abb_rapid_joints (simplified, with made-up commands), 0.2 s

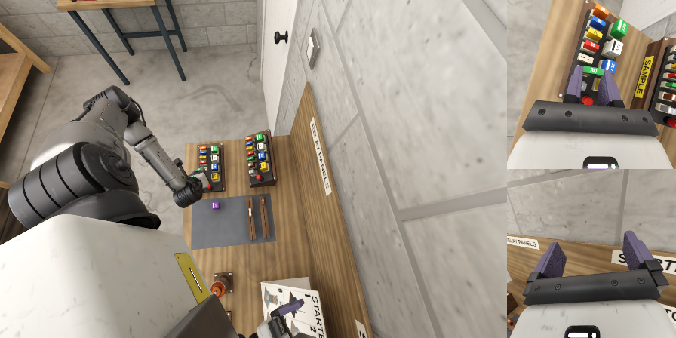R joints -59 -1 -19 135 12 39 138, 196 -156 393, 92 -11 38, -19 -97 17, 94. L joints 8 63 -89 117 -16 -91 -12, 164 414 108, 38 59 -71, 92 -33 22, 28. Torso joints 587. Base. Head 56 69. Camera 191 47 907, 20 30 -93, 83 -56 0
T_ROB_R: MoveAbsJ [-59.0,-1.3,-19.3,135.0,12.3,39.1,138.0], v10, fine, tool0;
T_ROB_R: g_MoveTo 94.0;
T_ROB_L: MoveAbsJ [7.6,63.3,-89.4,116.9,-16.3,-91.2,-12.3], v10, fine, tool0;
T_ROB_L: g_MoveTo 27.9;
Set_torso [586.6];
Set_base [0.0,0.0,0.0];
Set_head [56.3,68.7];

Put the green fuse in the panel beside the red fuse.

T_ROB_R: MoveAbsJ [-59.0,-1.3,-19.3,135.0,12.3,39.2,138.0], v10, fine, tool0;
T_ROB_L: MoveAbsJ [10.9,63.2,-90.6,111.6,-12.0,-87.4,-24.7], v200, fine, tool0;
T_ROB_L: g_MoveTo 21.6;
Set_head [56.2,68.7];
